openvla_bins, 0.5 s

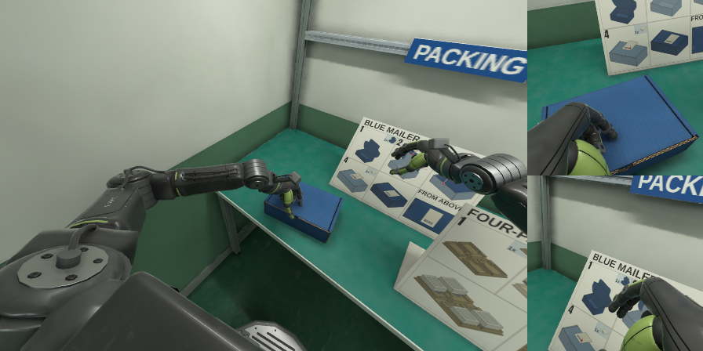R 404 -38 580, -33 28 90, 44 -80 41, 48, tips 15 15 125, 23 78 126, 7 78 126, -10 40 66, -21 39 60. L 109 111 638, 33 86 38, -52 51 -69, 33, tips 15 -13 124, 15 -78 125, 7 -43 74, -10 -40 66, -21 -39 60. Base. Camera 627, 0 -70 -71

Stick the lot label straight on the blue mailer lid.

135 129 126 131 129 129 128 128 128 128 128 128 128 128 128 128 128 128 128 128 128 128 119 82 132 129 148 127 91 128 128 128 128 125 128 128 128 128 128 128 128 128 128 128 128 128 128
